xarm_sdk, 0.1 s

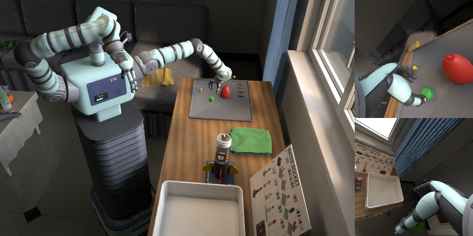R 404 -10 644, 0 0 -100, 100 0 0, 81, tips 13 -10 103, 18 89 104, 3 90 105. L -9 744 93, 0 0 -100, 100 2 0, 43, tips 13 -11 104, 18 -67 105, 4 -68 105. Base. Camera 1295 -353 1242, -66 40 -63, 54 84 -2
right.set_servo_cartesian([404.5, -10.0, 644.1, -180.0, 0.1, 90.0])
right.set_gripper_position(850)
right.move_thumb(12.6, -10.4, 103.3)
right.move_index(17.8, 89.0, 104.3)
right.move_middle(3.4, 89.6, 105.3)
left.set_servo_cartesian([-8.6, 743.7, 93.4, -179.7, 0.2, 91.1])
left.set_gripper_position(457)
left.move_thumb(12.5, -11.4, 104.5)
left.move_index(17.7, -67.1, 105.1)
left.move_middle(3.6, -67.5, 105.3)
base.move(0.0, 0.0, 0.0)

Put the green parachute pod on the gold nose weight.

right.set_servo_cartesian([404.4, -10.1, 644.1, -180.0, 0.1, 90.0])
left.set_servo_cartesian([-17.3, 733.2, 63.6, -179.9, 0.2, 91.4])
left.set_gripper_position(454)
left.move_thumb(12.6, -11.2, 104.5)
left.move_index(17.7, -67.3, 105.1)
